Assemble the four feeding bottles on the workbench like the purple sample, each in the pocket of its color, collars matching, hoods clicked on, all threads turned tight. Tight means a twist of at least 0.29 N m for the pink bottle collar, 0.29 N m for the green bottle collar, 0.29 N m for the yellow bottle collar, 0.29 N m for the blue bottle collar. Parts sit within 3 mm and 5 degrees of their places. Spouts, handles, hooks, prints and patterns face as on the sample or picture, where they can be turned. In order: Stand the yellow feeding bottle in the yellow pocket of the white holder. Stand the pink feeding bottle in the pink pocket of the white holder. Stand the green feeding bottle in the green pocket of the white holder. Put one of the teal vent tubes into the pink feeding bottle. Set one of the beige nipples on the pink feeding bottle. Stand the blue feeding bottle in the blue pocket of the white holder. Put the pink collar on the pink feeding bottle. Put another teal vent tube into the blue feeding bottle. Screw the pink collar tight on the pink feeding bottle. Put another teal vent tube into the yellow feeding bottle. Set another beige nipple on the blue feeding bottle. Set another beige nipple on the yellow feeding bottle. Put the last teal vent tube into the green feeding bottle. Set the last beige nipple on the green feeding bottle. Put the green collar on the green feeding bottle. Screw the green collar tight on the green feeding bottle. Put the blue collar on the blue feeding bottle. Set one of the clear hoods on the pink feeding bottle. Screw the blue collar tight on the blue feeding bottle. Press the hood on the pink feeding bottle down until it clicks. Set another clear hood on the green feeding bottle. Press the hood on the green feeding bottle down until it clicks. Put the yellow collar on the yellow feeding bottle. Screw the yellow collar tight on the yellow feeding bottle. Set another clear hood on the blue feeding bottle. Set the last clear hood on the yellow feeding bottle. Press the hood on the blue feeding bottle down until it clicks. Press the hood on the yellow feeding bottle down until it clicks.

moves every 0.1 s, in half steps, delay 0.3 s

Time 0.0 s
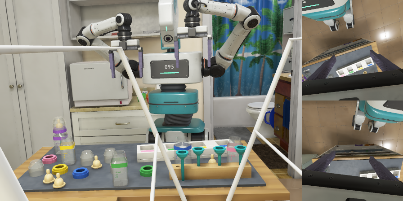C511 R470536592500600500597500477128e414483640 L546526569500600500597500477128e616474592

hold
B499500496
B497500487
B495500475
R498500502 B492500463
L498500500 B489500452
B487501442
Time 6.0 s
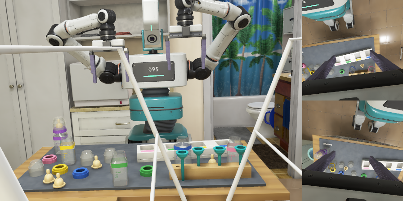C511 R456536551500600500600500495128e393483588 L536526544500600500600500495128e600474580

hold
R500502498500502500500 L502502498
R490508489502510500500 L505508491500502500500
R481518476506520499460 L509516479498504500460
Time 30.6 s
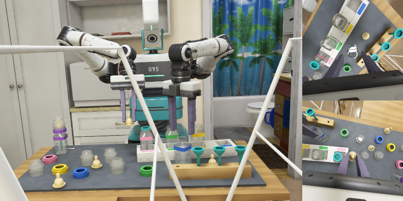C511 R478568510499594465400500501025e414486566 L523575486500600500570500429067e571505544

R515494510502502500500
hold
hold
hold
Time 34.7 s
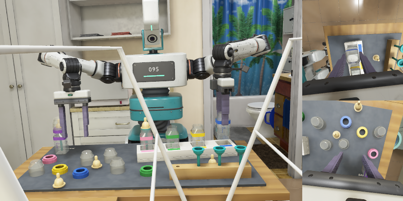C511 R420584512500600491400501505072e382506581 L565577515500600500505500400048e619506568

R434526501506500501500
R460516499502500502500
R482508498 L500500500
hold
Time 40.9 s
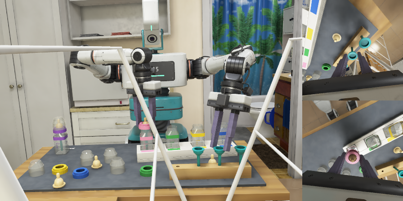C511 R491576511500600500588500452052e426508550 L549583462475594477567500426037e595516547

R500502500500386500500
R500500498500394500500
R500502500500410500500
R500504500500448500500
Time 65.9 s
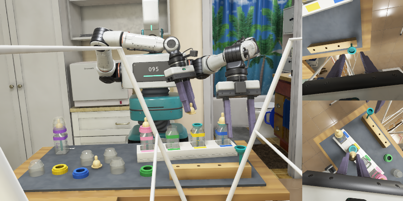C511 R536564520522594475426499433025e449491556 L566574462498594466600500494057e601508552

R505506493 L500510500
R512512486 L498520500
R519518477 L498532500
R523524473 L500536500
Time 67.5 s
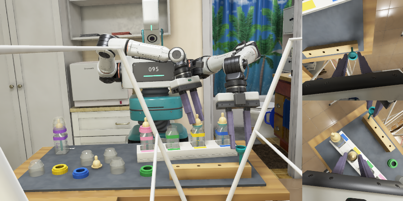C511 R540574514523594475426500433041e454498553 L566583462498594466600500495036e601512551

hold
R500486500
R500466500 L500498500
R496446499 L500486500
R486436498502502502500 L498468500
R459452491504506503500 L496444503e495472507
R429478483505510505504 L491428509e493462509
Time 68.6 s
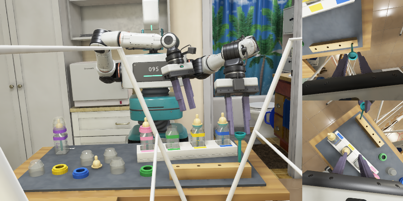C511 R529561511519595476422500437041e448493555 L564570463498594466600500495036e600507552

R383506473511518507500 L424466579
R384510475511518509500 L422466579e488462514
R388518474511518507500 L422468579e479458513
R390530474511518507500 L424468579
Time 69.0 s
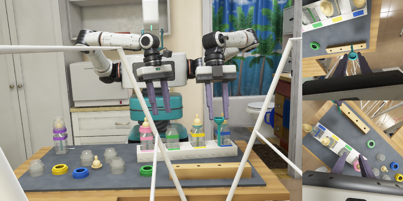C511 R504562505511598481414500449045e433492556 L550562478499594466600500495036e601499556

R394546474511516507500 L422466579
R400558475509516505500 L424468579
R402564479509516505500 L427478574e463466507
R402564479509516505500 L434488567e463470507
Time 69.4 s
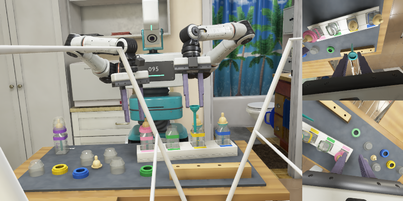C511 R476569499504599490407500462045e418498557 L531553497499594465600500495036e596489560

R406562478508514503500 L454502546
R416556479508514503500 L475514525
R439540484506510503500 L491514509
R462524491502506502500 L498506502
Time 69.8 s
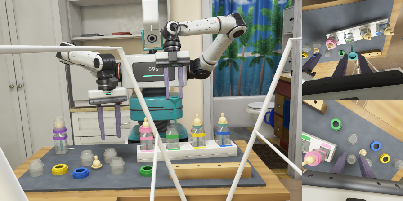C511 R457582495501600496404500472045e412504556 L518550511499594466600500495036e590484561

R483510496
hold
hold
hold
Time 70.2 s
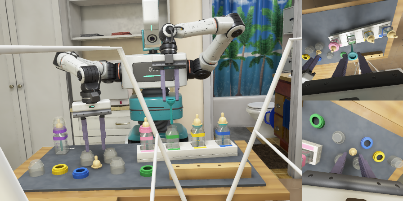C511 R445590492500600500402500479045e408510556 L516552513499594466600500495036e588483560

hold
R500514502 L500510498
R501532504 L501524496
R500552502e503514494 L501542496
R500560500 L500556498
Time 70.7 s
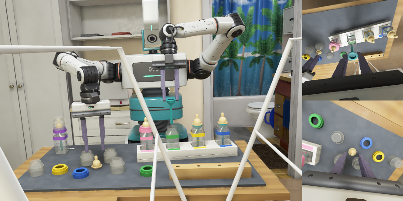C511 R445590492500600499402500479045e408510556 L516552513498594466600500495036e588484560

R500548500 L500564500
R500530500500500500478 L500564500e496516486
R500516500 L500558502e494514489
L500552502e494514487
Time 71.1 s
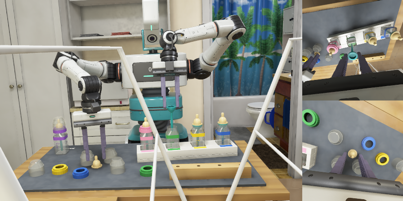C511 R445600492500600500402500479045e408513555 L516560512498594466600500495036e588486558

R500502500 L500538500
L500522500
R500502500 L500512500
L500508500500500500516
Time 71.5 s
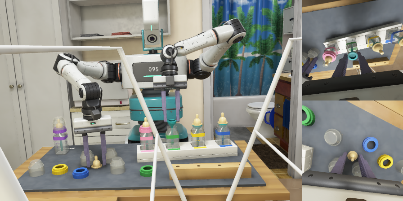C511 R445604492500600500402500479027e408515554 L516575512499594466600500495036e586490554

hold
hold
hold
hold
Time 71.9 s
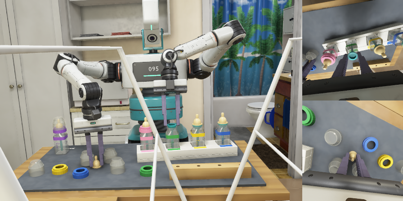C511 R445604492500600500402500479025e408515554 L516576512498594466600500495036e586491554

hold
R502486502 L500484500500502500500
R508468503 L504468497500506500500
R525440507 L517456490504522499500
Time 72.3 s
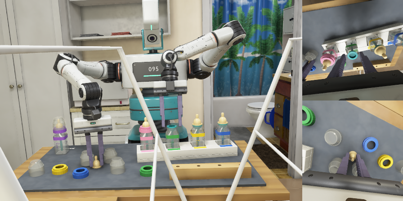C511 R445604492500600500402500479025e408515554 L516577512498594466600500495052e586491554

R542422513 L530452482508544499538
R555422517 L543460472512562496500
R561432520 L552470467513574494500
R568436523 L556474462515582490500
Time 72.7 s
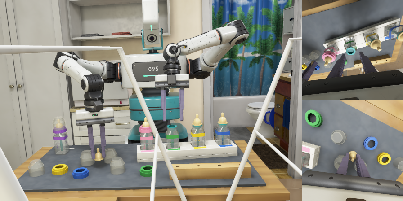C511 R450592494500600500402500479025e409510555 L519569510493595470597500477052e594492556

R570434525 L560472462513588488500
R574432525 L562472462510592487500
R576430524 L563470459508594483500
R582430527 L565470457506596481500e463500481
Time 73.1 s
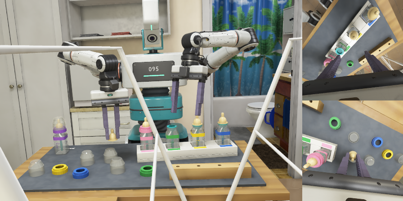C511 R463579498500600499402499479025e414504555 L530563503486598485573500432090e601499557

R589438531 L563470459502594482500e464494485
R595454534 L558472464498586484500e470494488
R603480535 L541480472496564486500
R608506536e576494496 L526488482497538490500
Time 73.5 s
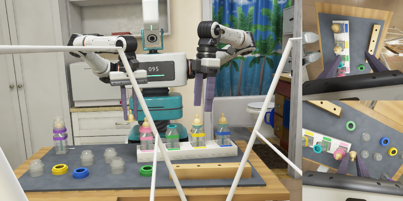C511 R480564504499600500402499479025e424496555 L544556494492600500511501401090e597502552

R601522533e574502496 L511496490497518494500
R589528529e564508496
R563522520
R536514513
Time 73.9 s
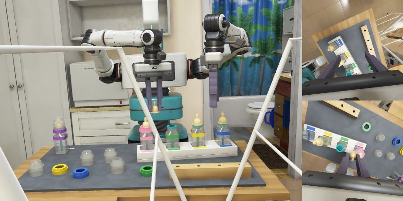C511 R503561512499600500402499479025e440492555 L552552489500600501470500405090e592502551

R517506506 L500500500500500500500
hold
hold
R498502498
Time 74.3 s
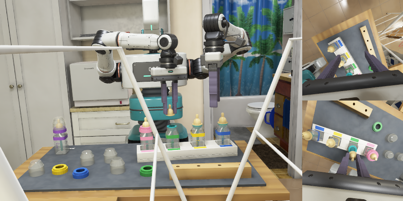C511 R515565516499600500402499479025e451494554 L552552489500600500469500405090e592501551

R499510492
R502520486
R504534485
R502542488
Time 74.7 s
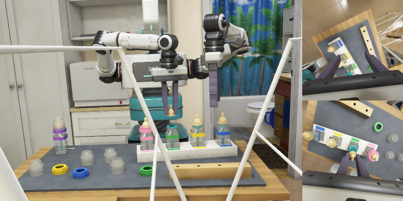C511 R515565516500600500402500479025e451494554 L552552489500600500469500405090e592501551

R501534494
R500522498
R498514500
R500508500500500500516
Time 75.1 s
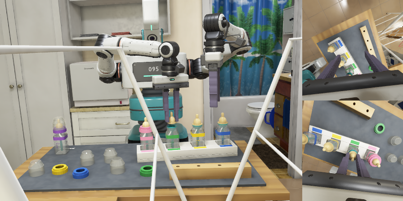C511 R516573513500600500402500479025e452498552 L552552489500600500469500405090e592501551

hold
R500502500
hold
hold
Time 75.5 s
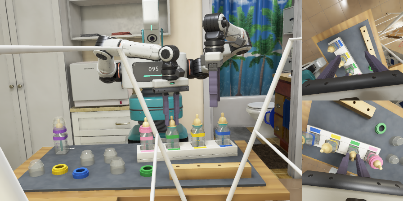C511 R516575513500600500402500479027e452500552 L552552489500600500469500405090e592501551

hold
R500484500
R500464500
R498442498500496500500
R489426495500486500500
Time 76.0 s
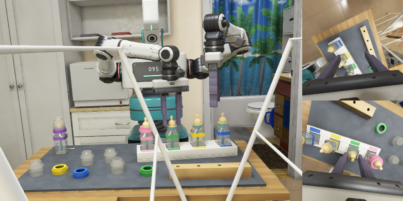C511 R516576513500600500402500479041e452500552 L552552489500600500469500405090e592501551

R468432486500462500500
R448448475500436500531
R435462468502420500500
R433468468500418500500
